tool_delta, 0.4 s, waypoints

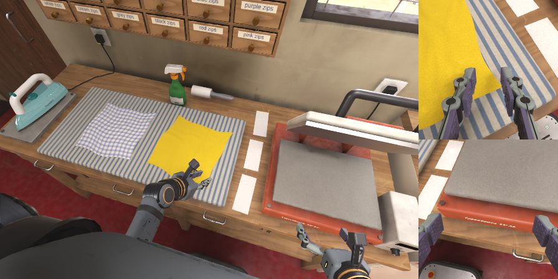R 305 620 123, 5 61 79, 99 4 -10, 106. L -24 706 312, 48 70 53, 74 0 -67, 32. Camera 1589, 0 83 56, 100 0 0

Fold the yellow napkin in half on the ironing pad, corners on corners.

R500500500500500500500 L478516526501506499500
